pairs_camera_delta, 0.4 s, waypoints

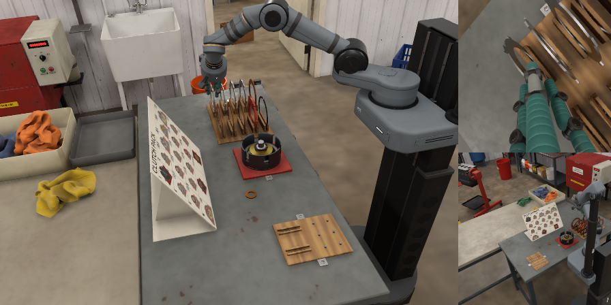R -66 -259 1589, -5 39 92, 98 -17 13, 28. Base. Camera 1753, -6 -80 -60

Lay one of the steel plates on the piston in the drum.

position x=+0 y=+0 z=+0 rotation rx=+0.0 ry=-0.1 rz=+0.0 grip=-28 | base forward=+0 left=+0 turn_left=+0.0
